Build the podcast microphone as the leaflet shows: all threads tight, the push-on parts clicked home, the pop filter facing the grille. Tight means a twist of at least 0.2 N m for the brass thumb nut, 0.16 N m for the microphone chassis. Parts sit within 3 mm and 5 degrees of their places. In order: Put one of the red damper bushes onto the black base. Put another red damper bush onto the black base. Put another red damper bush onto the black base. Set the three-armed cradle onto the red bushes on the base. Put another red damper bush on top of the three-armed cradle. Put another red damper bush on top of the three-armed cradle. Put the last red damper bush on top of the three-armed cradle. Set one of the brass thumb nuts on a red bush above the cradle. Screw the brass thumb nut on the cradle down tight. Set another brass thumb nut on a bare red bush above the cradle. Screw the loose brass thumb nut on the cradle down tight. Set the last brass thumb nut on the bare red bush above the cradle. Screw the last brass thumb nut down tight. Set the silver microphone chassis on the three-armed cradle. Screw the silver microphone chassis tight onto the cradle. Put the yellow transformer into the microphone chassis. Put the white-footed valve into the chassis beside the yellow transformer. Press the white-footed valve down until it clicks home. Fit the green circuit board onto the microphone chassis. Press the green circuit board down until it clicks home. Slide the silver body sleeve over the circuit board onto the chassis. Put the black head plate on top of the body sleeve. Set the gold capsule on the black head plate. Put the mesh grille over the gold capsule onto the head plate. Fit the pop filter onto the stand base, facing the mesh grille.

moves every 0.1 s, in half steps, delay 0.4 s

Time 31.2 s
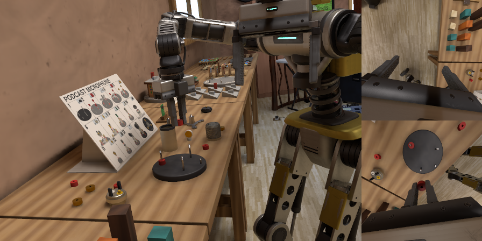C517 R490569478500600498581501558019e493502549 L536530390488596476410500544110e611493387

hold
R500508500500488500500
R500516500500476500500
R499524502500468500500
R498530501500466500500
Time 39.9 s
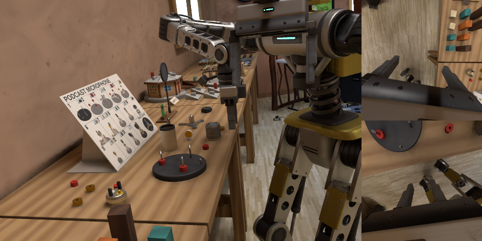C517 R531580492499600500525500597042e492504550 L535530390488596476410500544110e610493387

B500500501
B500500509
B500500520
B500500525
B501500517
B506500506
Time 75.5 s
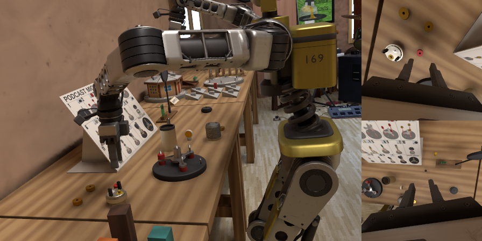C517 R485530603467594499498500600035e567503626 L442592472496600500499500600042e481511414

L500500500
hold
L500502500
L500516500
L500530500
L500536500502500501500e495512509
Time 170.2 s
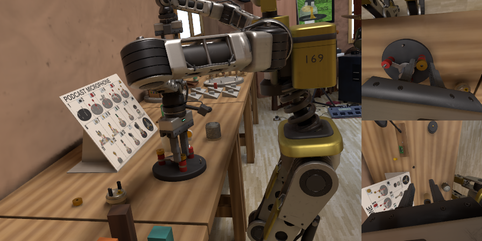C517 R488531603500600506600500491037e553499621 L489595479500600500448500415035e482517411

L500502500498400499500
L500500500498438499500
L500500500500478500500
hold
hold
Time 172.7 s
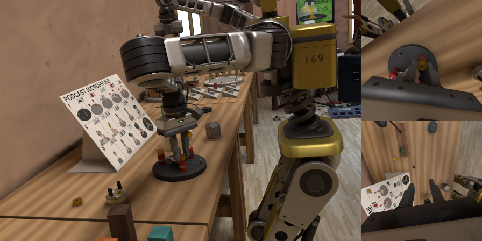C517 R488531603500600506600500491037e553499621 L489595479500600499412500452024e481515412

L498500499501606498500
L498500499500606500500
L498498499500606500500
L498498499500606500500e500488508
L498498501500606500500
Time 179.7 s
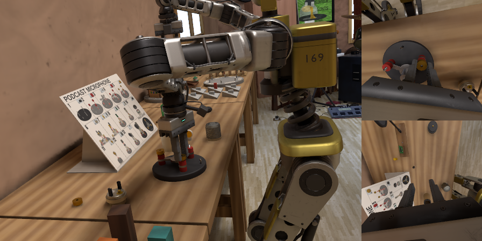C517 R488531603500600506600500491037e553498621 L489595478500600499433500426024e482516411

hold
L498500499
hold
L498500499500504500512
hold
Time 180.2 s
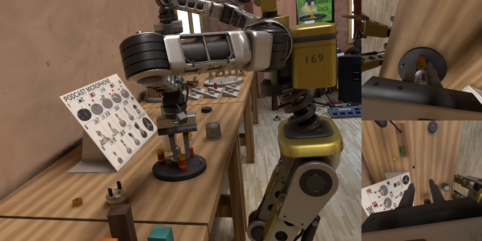C517 R488531603500600506600500491037e553499621 L489595479500600500400500501025e481514412

L500496500
L500474500500504500500
L492452498500506500500e510470488
L462448487500514500500
L429460477498522499500
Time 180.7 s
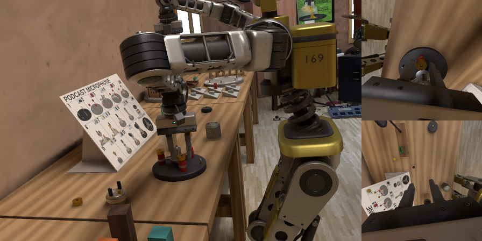C517 R488531603500600506600500491037e553499621 L489595479500600500400500507037e482514411

L407480469498526499500
L399496467500526500510
L399504467500526500500
L399506467500526500500
L399508468499526502500e493504510
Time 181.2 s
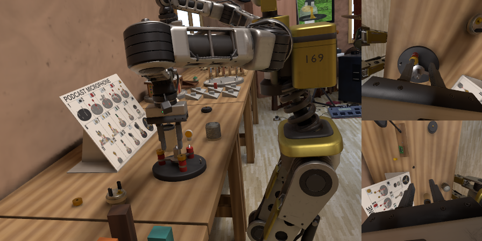C517 R488531603500600506600500491037e553498621 L481585476500600500401500517037e485509407

L399508468499526502500e489502518
L399508468499528502500
L399510467500528500500
L399512467500526500500
L401514469499526502500
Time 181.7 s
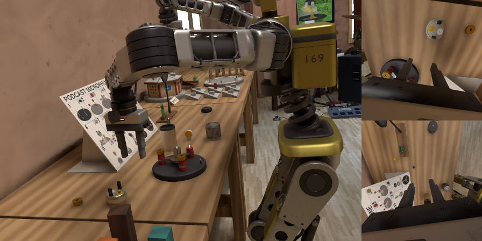C517 R488531603500600506600500491037e553499621 L454586467501600500408501540047e485511406

L406528471499526502500
L419544472499524502500
L451554484499516502500
L481552494499508502500
L496532499
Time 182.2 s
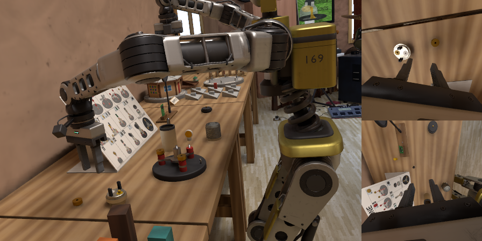C517 R488531603500600506600500491037e553499621 L427588458501600500421501561047e480515414

hold
hold
L500500500500500500500
hold
hold
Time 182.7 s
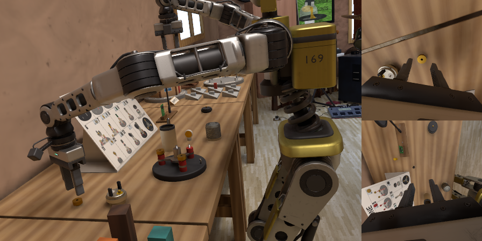C517 R488531603500600506600500491037e553499621 L415600455500600500429501570047e476524423

L500516500
L500532500
L500538500
L499534502
L499524502
L500512500
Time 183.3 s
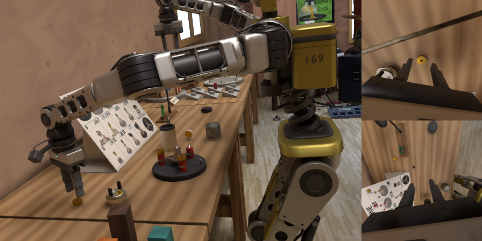C517 R488531603500600506600500491037e553499621 L415602455500600500429500570047e476524423

L500504500
hold
L500502500502500501470
hold
L501500498500500500500
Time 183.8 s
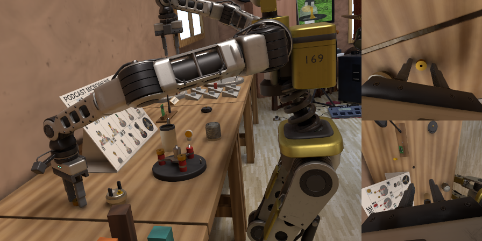C517 R488531603500600506600500491037e553499621 L415608455500600500429500570047e476528425

hold
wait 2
L505472504500502500500
L516444511500506500500
L541434524500516500500e509448463
L568444538500526500500
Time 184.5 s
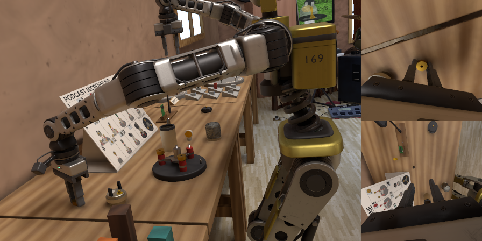C517 R488531603500600506600500491037e553499621 L415609455500600500429500570026e476529425

L584456549500532500500
L589466553501534498500
L591474553501534498500
L593478554501534498500
L593478554501534498500
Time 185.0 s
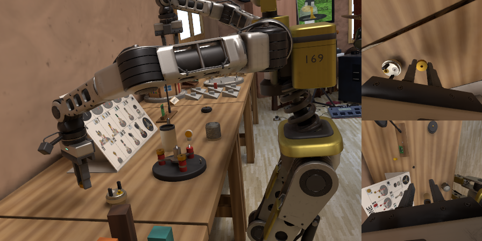C517 R488531603500600506600500491037e553498621 L423597460499600500437499578026e478519418

L592476556500534500500
L592478556500534500500e496478515
L593478554501532498500
L591478553501532498500
L591478553501532498500
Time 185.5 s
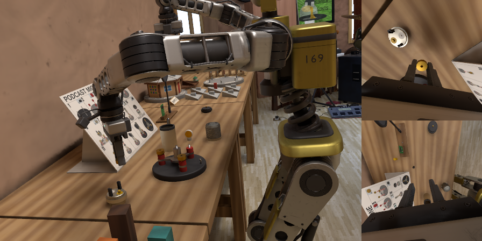C517 R488531603500600506600500491037e553499621 L448589474500600500465500594026e481514413

L593480554498532499500
L593484554498532499500
L591496553501534498500
L584514547502534499500e485498566
L557534533502524501500
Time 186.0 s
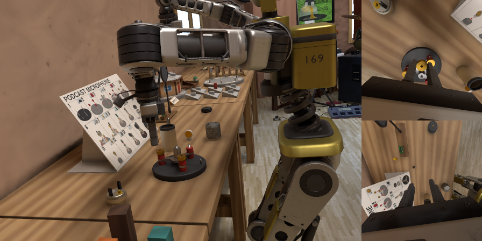C517 R488531603500600506600500491037e553499621 L472583488500600501495499600026e479509419

L527546516500512500500
L507534504501506498500
hold
hold
hold
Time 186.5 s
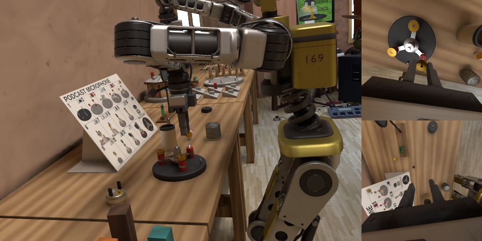C517 R488531603500600506600500491037e553498621 L494585501499600500523500597026e475508435

L500508500
L500516500
L500520500
L500518500
L498516499
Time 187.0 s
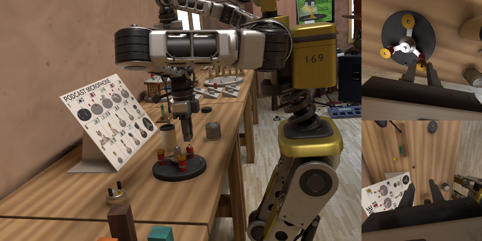C517 R488531603500600506600500491037e553498621 L495589502500600500526500597026e474511436

L498514499
L500510500
hold
hold
L500500500500540500500
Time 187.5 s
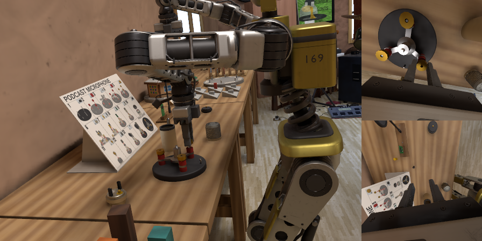C517 R488531603500600506600500491037e553498621 L495594501500600500526500597026e473513437

L500500500500582500500
L500500500500600500500
L500500500500602500500e502488509
L500500500500602500500
L500500500500602500500
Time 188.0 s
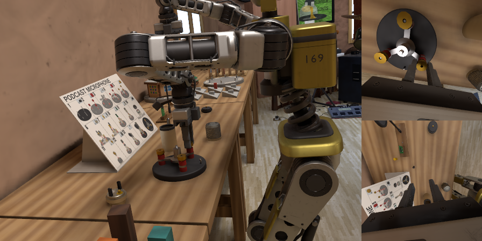C517 R488531603500600506600500491037e553498621 L495595501500600500536500593026e473514438

L500500500500602500500
L502500501500594500500
L502500501500560500500
hold
hold
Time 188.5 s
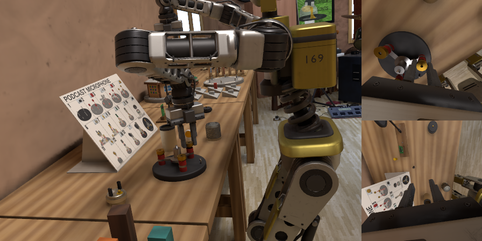C517 R488531603500600506600500491037e553499621 L495595501500600500593500535026e474512438

hold
L502500501500500500510
hold
hold
hold
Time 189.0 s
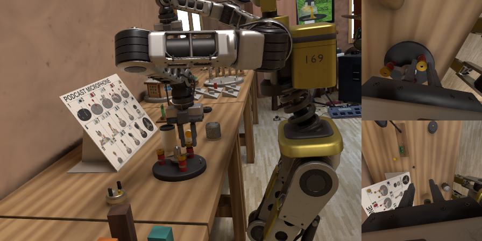C517 R488531603500600506600500491037e553499621 L495595501500600500598500481026e474512439

L500500500500476500500e500496500
L500500500500434500500
L500500500500404500500
L498500499500394500500
L498500499500394500500e499504496
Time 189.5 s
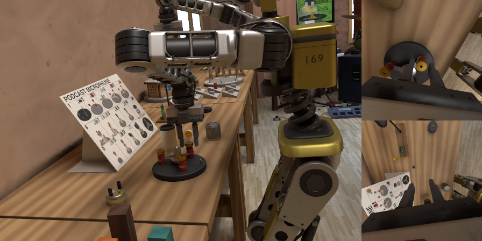C517 R488531603500600506600500491037e553499621 L495595501500600500599500483036e474512439

L500500500500394500500
L500500500500394500500
L500500500500394500500e501504498
L500500500500394500500
L502500501500394500500
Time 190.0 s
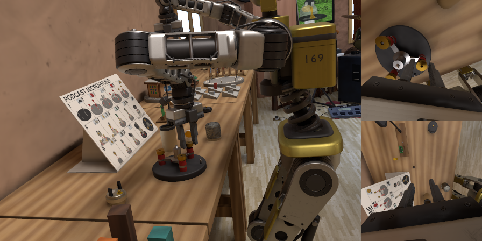C517 R488531603500600506600500491037e553498621 L495595501500600500582500558036e473513438

L500500500500394500500
L500500500500394500500
L500500500500394500500e500504500
L500500500500394500500
L500500500500394500500
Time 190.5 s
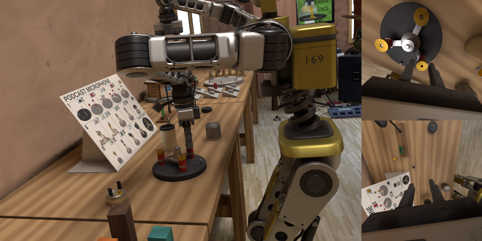C517 R488531603500600506600500491037e553499621 L495595501500600500488500599036e473514437

L500500500500394500500
L500500500500394500500
L500500500500394500500e501508498
L500502500500394500500
L500500500500394500500
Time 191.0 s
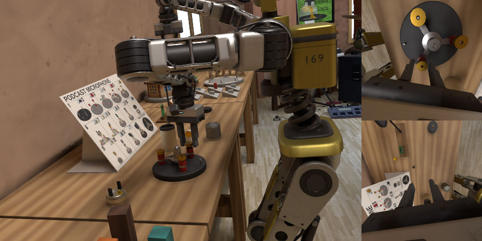C517 R488531603500600506600500491037e553499621 L495595501500600500416500554036e473517437

L500500500500392500500e500504500
L500500500500394500500
L500500500500394500500
L500500500500394500500
L500500500500394500500
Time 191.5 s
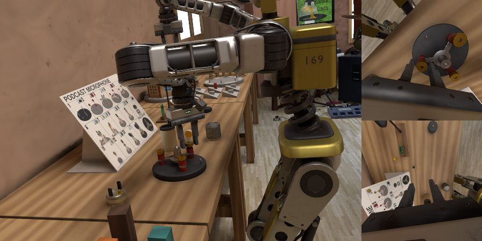C517 R488531603500600506600500491037e553499621 L495595501500600500413500451036e473520436

L500500500500394500500e501508498
L500500500500416500500
L500500500500458500500
hold
hold
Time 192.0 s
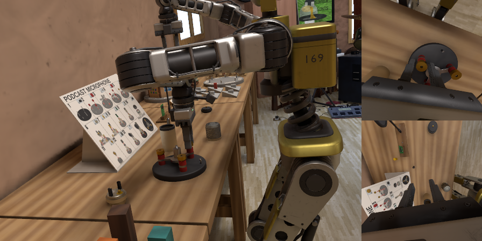C517 R488531603500600506600500491037e553498621 L495595501500600500493500400036e473523435

L500500500500502500482
hold
hold
hold
L500500500500506500500
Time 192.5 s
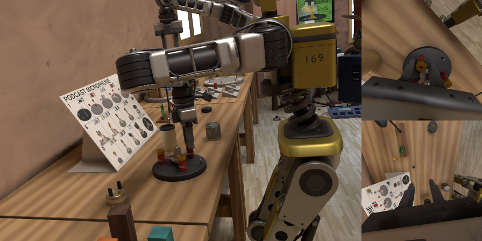C517 R488531603500600506600500491037e553498621 L495595501500600500521500402030e474523434

L500500500500542500490
L500500500500584500500
L500500500500602500500
L500500500500606500500e498486506
L500500500500606500500
L500500500500606500500
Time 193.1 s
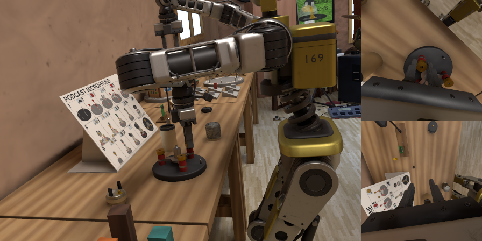C517 R488531603500600506600500491037e553498621 L495595502500600500515500401025e473523435

L499500502500606500500
L499500502500608500500e500488508
L499500502502608501500
L499500502502606501500
L501500502502606501500e500484506
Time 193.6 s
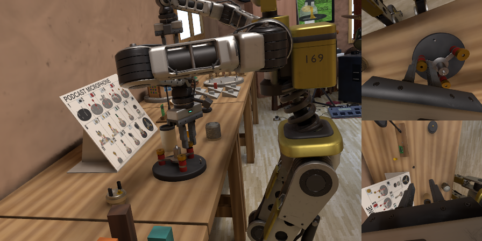C517 R488531603500600506600500491037e553499621 L495595501500600500423500437025e473520435

L502500501500606500500
L502500501500606500500
L502500501500606500500
L502500501500606500500
L502498501500606500500
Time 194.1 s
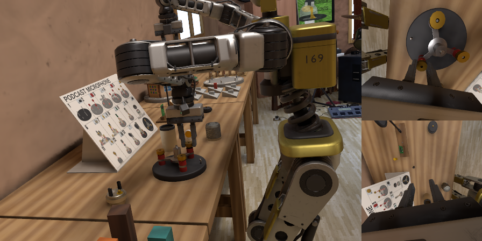C517 R488531603500600506600500491037e553499621 L495595501500600500404500529024e473517436

L502498501500608500500
L502498501502608501500e502486507
L502498501500606500500
L502498501500606500500
L502498501502606501500
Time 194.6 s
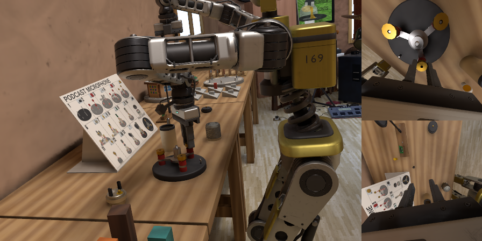C517 R488531603500600506600500491037e553499621 L495595501500600500471500596024e473515437

L502498501500606500500
L502498501500606500500e501490504
L502498501500606500500
L502498501500608500500
L502498501500600500500
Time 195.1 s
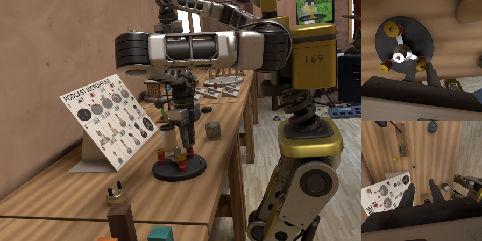C517 R488531603500600506600500491037e553499621 L495595501500600500556500583024e473513438

L502498501500562500500
L502498501500524500500
hold
hold
L500498500500498500511
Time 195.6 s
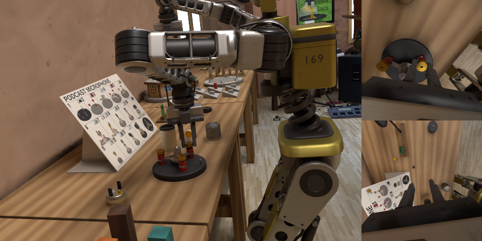C517 R488531603500600506600500491037e553499621 L495595502500600500600500492024e474512439

hold
hold
L500500500
L500500500500492500500
L500500500500456500500e500498500
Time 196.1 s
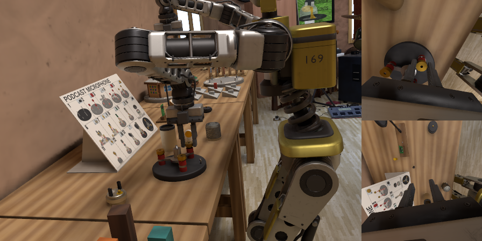C517 R488531603500600506600500491037e553499621 L495595502500600500598500481035e474512439

L500500500500418500500
L500500500500398500500
L500500500500394500500
L500500500500394500500e499504496
L500500500500394500500
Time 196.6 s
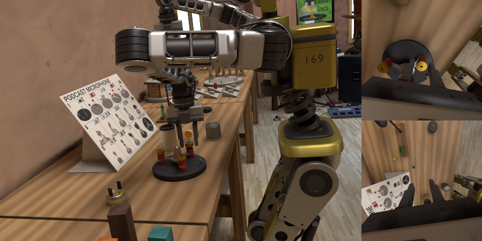C517 R488531603500600506600500491037e553499621 L495595502500600500600500503035e474511439

L500500500500394500500
L500500500500394500500e498504493
L500500500500394500500
L500502500500392500500
L500502500500392500500
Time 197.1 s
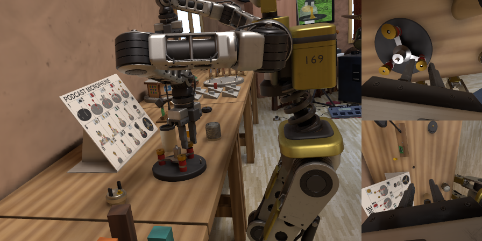C517 R488531603500600506600500491037e553499621 L495595502500600500554500584035e473513438

L500500500502394501500e501506496
L500500500502394501500
L500498500500394500500
L500498500500394500500
L500500500500394500500e500506500
